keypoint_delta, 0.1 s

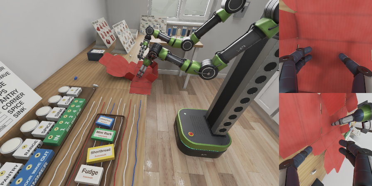R 27 425 1080, -33 56 -76, 5 -79 -61, 69, tips 0 -44 145, 12 43 147, -12 43 147. L 20 482 872, -46 88 -3, 11 9 99, 70, tips 0 44 145, 12 -43 147, -12 -43 147. Base. Camera 506, 2 62 79, 100 -4 0

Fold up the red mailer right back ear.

R438516501500512517497512503t500500500i500500499m500500499 L500513504504506503501497480t500512501i500500500m500500500 B500500500
